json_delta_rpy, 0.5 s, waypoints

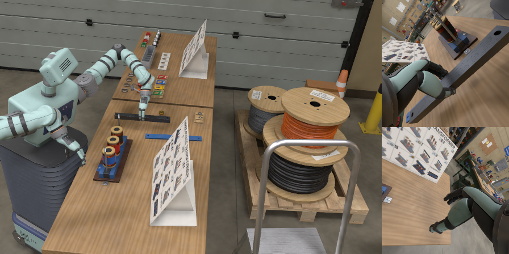R 502 -257 1054, 0 0 -100, 100 0 0, 66, tips 12 0 105, 18 79 106, 3 79 105. L 411 328 895, 0 0 -100, -49 87 0, 22, tips 13 -22 104, 21 -56 105, 6 -56 105. Base. Camera 1437 -1107 2085, -37 73 -58, 87 49 6

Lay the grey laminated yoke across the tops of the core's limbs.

{"right": {"position": {"x": 0.0, "y": -1.0, "z": -0.7}, "rotation": {"roll": 0.1, "pitch": 0.0, "yaw": 0.0}, "grip": 0.81, "thumb": {"thumb_x": 0.1, "thumb_y": 0.8, "thumb_z": 0.0}, "index": {"index_x": -0.1, "index_y": -0.5, "index_z": -0.1}, "middle": {"middle_x": 0.0, "middle_y": 0.2, "middle_z": 0.0}}, "left": {"position": {"x": 13.2, "y": -101.9, "z": 141.9}, "rotation": {"roll": 0.4, "pitch": 0.2, "yaw": 30.2}, "grip": 0.09, "thumb": {"thumb_x": 4.3, "thumb_y": -35.0, "thumb_z": -16.2}, "index": {"index_x": -3.0, "index_y": 17.6, "index_z": -6.4}, "middle": {"middle_x": -0.8, "middle_y": 17.0, "middle_z": -8.0}}, "base": {"forward": 0.0, "left": 0.2, "turn_left": 0.0}}
